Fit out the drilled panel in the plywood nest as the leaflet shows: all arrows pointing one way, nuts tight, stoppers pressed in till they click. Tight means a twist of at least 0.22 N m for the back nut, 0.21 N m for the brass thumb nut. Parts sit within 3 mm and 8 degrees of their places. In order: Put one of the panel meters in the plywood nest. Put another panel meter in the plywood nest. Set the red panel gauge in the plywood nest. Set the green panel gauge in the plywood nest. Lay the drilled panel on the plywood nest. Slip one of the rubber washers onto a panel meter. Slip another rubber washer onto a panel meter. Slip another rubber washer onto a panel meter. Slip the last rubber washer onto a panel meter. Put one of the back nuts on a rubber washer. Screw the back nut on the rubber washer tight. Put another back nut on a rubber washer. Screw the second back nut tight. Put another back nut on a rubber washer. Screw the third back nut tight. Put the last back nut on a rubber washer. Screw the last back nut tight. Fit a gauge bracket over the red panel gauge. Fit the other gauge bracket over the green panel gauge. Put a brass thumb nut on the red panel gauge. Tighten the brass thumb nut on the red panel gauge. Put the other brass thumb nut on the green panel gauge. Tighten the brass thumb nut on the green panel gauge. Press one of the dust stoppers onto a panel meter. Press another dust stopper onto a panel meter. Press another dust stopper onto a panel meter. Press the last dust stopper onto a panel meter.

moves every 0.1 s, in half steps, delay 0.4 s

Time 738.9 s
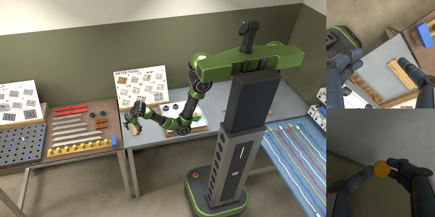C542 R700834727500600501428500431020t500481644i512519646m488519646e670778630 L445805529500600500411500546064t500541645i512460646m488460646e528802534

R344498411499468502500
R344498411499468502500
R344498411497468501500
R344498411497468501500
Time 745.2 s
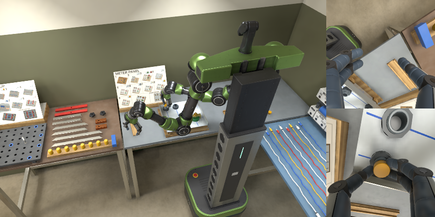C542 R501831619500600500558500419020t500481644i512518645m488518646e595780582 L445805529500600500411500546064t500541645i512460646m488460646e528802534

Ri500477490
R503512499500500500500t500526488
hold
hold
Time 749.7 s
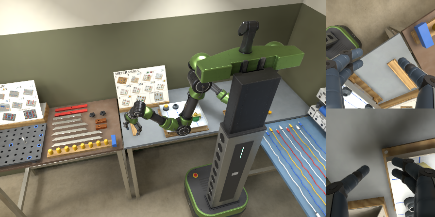C542 R567826652499600500507500400040t500471646i512528647m488528646e633800584 L445805529500600500411500546064t500541645i512460646m488460646e528802534

R679506515501540498500
R679506510501540498500
R681506504501540498500
R679504499499540497500
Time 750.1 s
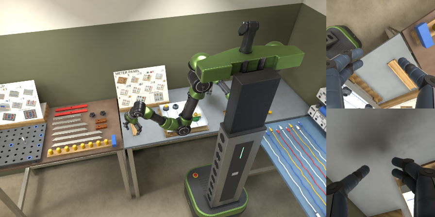C542 R595827658498600500486499401040t500471646i512528647m488528646e645803579 L445805529500600500411500546064t500541645i512460646m488460646e528802534

R681504492499542497500
R679504487499542497500
R681506481501542498500
R679506475501542498500
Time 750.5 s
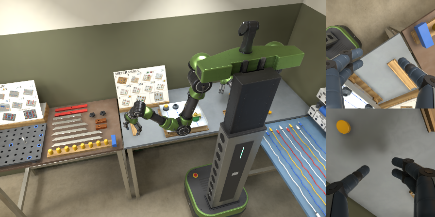C542 R623828660498600500465499406040t500471646i512528647m488528646e653804572 L445805529500600500411500546064t500541645i512460646m488460646e528802534

R678506470501544498500
R676506464499546497500
R676506457499546497500
R671506454499546497500
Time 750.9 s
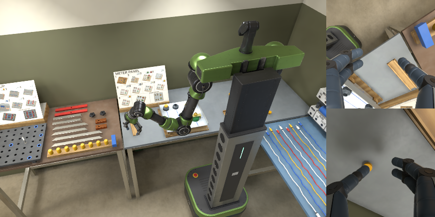C542 R651828658499600500445499417040t500471646i512528647m488528646e657804565 L445805529500600500411500546064t500541645i512460646m488460646e528802534

R657512453499544497500
R634518458499540497500
R594528470499528497500
R555534481
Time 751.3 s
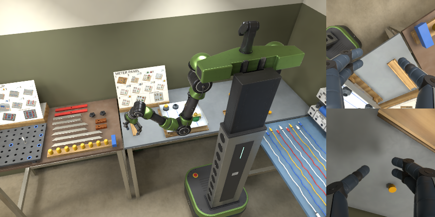C542 R679829653498600500426499432040t500471646i512528647m488528646e656804562 L445805529500600500411500546064t500541645i512460646m488460646e528802534

R526528492
hold
hold
hold
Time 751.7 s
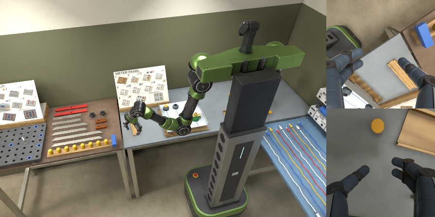C542 R701832646499600500413499450040t500471646i512528647m488528646e655804563 L445805529500600500411500546064t500541645i512460646m488460646e528802534

hold
hold
hold
R502500501
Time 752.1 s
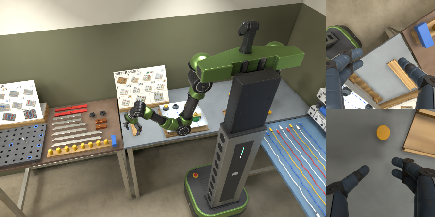C542 R704835645499600500412499453040t500471646i512528647m488528646e655804562 L445805529500600500411500546064t500541645i512460646m488460646e528802534

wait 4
B496500500
B484500500
R502500497 B468501499
B454501499
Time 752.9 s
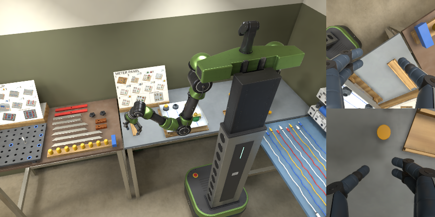C542 R704835646500600500412500452040t500471646i512528647m488528646e655804562 L445805529500600500411500546064t500541645i512460646m488460646e528802534

B447501499
B448500499
B458501499
B473500500
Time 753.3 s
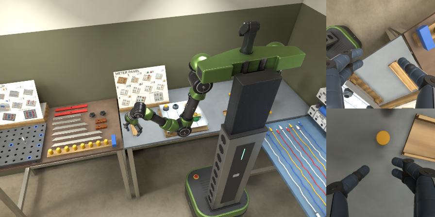C542 R705836641500600499412499453040t500471646i512528647m488528646e656804556 L446805525500600499412501547064t500541645i512460646m488460646e529802528

hold
hold
hold
hold
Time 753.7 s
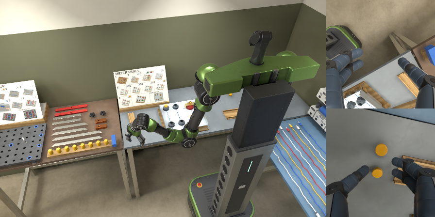C542 R711835617499600501412500453040t500471646i512528647m488528646e661804536 L452805501500600501412500547064t500541645i512460646m488460646e534802508

hold
hold
hold
hold
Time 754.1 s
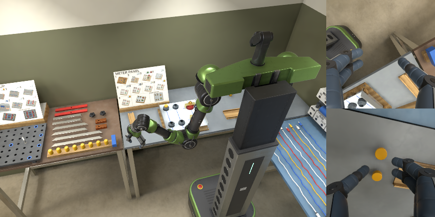C542 R711836618500600500412500453040t500471646i512528647m488528646e662804534 L452805502500600499412500547064t500541645i512460646m488460646e535802505

hold
hold
hold
hold
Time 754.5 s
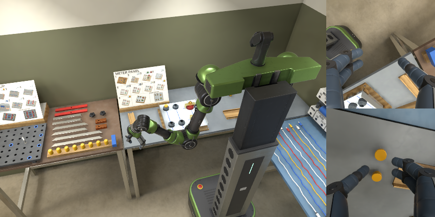C542 R712835616500600500412500453040t500471646i512528647m488528646e662804533 L452805500500600500412500547064t500541645i512460646m488460646e535802505

R502514492
R505532487
R506556485
R506570485
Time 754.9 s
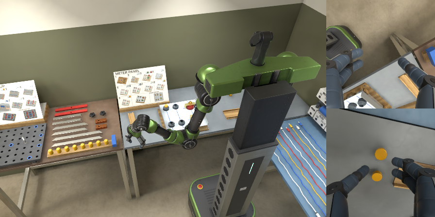C542 R711835617500600500412500453040t500471646i512528647m488528646e662804533 L452805501500600500412500547064t500541645i512460646m488460646e535802505

R503566490
R503552495
R502530497
hold
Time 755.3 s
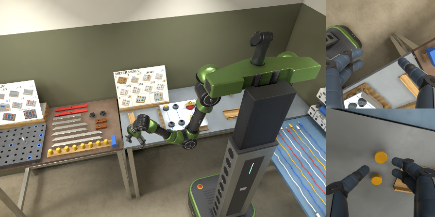C542 R712839616500600500412500453040t500471646i512528647m488528646e661804532 L452805501500600500412500547064t500541645i512460646m488460646e535802505

hold
R501502498
hold
hold
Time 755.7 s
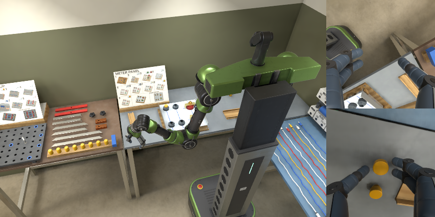C542 R712848614500600500412499453040t500471646i512528647m488528646e660804529 L452805501500600500412500547064t500541645i512460646m488460646e535802505

Rt500505500i500495500m500496500
hold
Rt500505500i500495500m500496500
Rt500505500i500495500m500496500
Rt500505500i500495500m500496500
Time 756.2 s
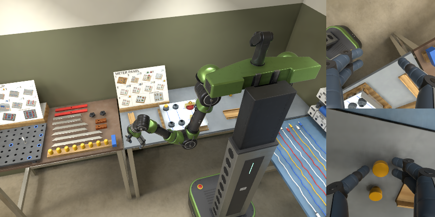C542 R712849614500600500412500453039t500471646i512528647m488528646e660804529 L452805501500600500412500547064t500541645i512460646m488460646e535802505

Rm500496500
Rt500505498i500496499m500497499
Rt500512495i500491497m500491497
R500490500t500517493i500487495m500487496
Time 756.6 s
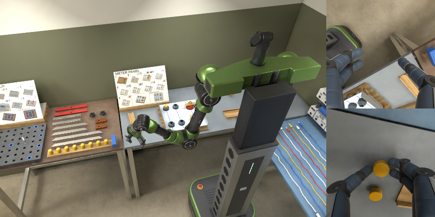C542 R712849614500600500412500453027t500478646i512522647m488522646e660804529 L452805501500600500412500547064t500541645i512460646m488460646e535802505

R500476500t500514494m500488496
R489450503500498500500t500513495i500488496
R469424510500490500500
R438404519500480500500t500513495m500487496
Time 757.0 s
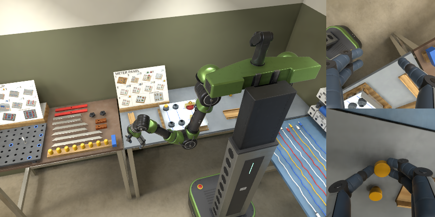C542 R712849614500600500412500453021t500481644i512519646m488521646e660804529 L452805501500600500412500547064t500541645i512460646m488460646e535802505

R406394526500470500500
R382396531500464500500
R366402530500460500500
R356412529499458502500
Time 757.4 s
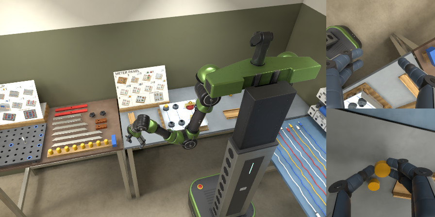C542 R710841615500600500413500451020t500482644i512519646m488520646e660804530 L452805501500600500412500547064t500541645i512460646m488460646e535802505

R348424527499458502500
R341440523499456502500
R336456519501456503500
R330472514501456503500
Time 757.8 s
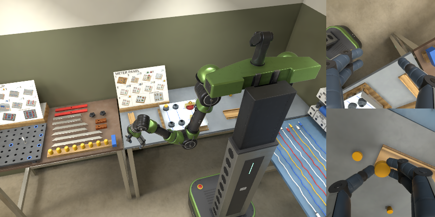C542 R691825620501600500424501435020t500482644i512519646m488520646e662804531 L452805501500600500412500547064t500541645i512460646m488460646e535802505

R327484510501456503500
R327492503499456502500
R325498497498456503500
R327500491498458503500
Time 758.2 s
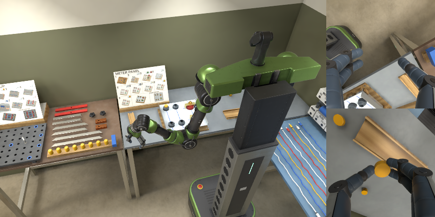C542 R666815624501600500442501419020t500482644i512519646m488520646e664804536 L452805501500600500412500547064t500541645i512460646m488460646e535802505

R325500486500458504500
R327500479501458503500
R327500475501458503500
R328500469499460502500
